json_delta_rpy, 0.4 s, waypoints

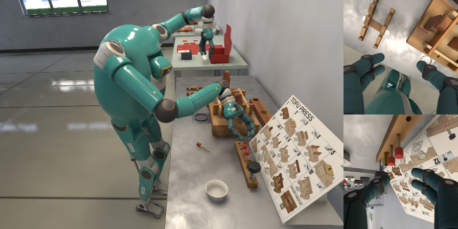R 593 -183 872, 56 -49 -66, 66 75 0, 36, tips 0 -27 146, 12 26 147, -12 26 146. L 310 330 1067, 1 0 -100, 71 -70 0, 56, tips 0 37 146, 12 -36 147, -12 -36 146. Base. Camera 578 -969 1418, -32 80 -51, 94 35 -5

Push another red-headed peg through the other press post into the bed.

{"right": {"position": {"x": -2.2, "y": -1.3, "z": -56.9}, "rotation": {"roll": 0.2, "pitch": -0.6, "yaw": -1.0}, "grip": 0.28, "thumb": {"thumb_x": 0.0, "thumb_y": 0.8, "thumb_z": -0.8}, "index": {"index_x": 0.0, "index_y": 0.2, "index_z": -0.7}, "middle": {"middle_x": 0.0, "middle_y": 0.7, "middle_z": 0.1}}, "left": {"position": {"x": -0.1, "y": 0.0, "z": 0.2}, "grip": 0.45, "thumb": {"thumb_x": 0.0, "thumb_y": 0.8, "thumb_z": 0.0}, "index": {"index_x": 0.0, "index_y": -0.1, "index_z": 0.0}, "middle": {"middle_x": 0.0, "middle_y": 0.3, "middle_z": 0.0}}}
